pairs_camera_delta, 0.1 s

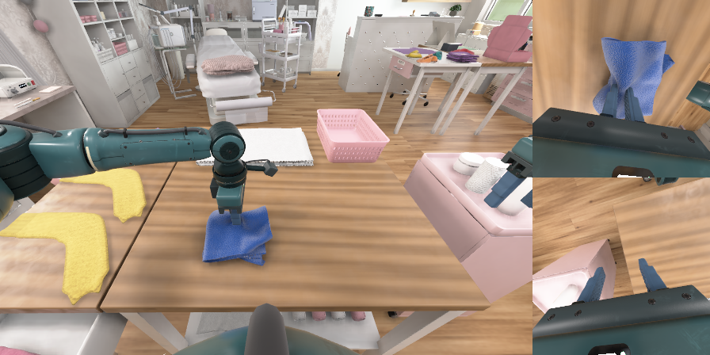R 460 42 396, 0 77 64, -100 0 1, 60. L -72 96 522, 1 78 63, 0 63 -78, 13. Base. Head 0 40. Camera 1277, 0 -77 -64

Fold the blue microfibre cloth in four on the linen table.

R: position x=+0 y=+0 z=+0 | L: position x=+2 y=-6 z=+28 rotation rx=+0.0 ry=-0.1 rz=-0.7 grip=-5 | base forward=+0 left=+0 turn_left=+0.0
